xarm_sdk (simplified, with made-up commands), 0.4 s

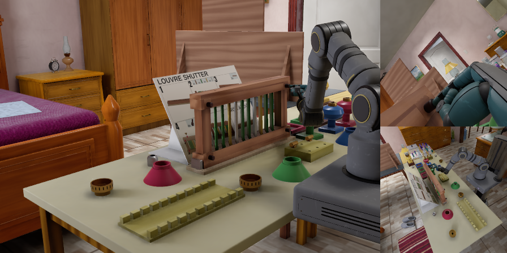R 504 -411 208, 96 -25 12, -27 -93 26, 0, tips 17 37 68, 14 40 105, 5 36 62. Base. Camera -262 1007 479, 64 -72 -25, -75 -66 -3
arm.set_servo_cartesian([503.9, -410.5, 208.3, 65.2, -73.7, 99.4])
arm.set_gripper_position(0)
arm.move_thumb(17.5, 36.9, 67.6)
arm.move_index(14.5, 40.4, 104.6)
arm.move_middle(5.2, 36.4, 62.4)
base.move(0.0, 0.0, 0.0)

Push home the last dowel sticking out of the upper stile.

arm.set_servo_cartesian([495.0, -406.8, 207.9, 66.3, -73.7, 99.2])
arm.move_thumb(18.2, 36.9, 67.4)
arm.move_index(15.4, 35.5, 102.7)
arm.move_middle(5.0, 36.3, 62.6)
base.move(0.1, 0.0, 0.0)
